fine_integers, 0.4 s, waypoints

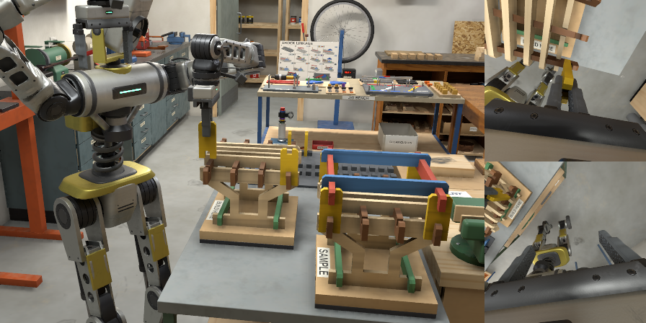R 301 -201 490, 0 0 -100, 0 -100 0, 110. L 421 0 306, -1 1 -100, 57 -82 -1, 12. Base. Camera 1329 -901 661, -62 71 -32, 75 66 1
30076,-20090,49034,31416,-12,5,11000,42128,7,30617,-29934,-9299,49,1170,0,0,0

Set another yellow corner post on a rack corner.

30025,-20003,49083,31415,-5,7,11000,42744,-866,29590,-30069,-8975,-14,0,0,-1,-1
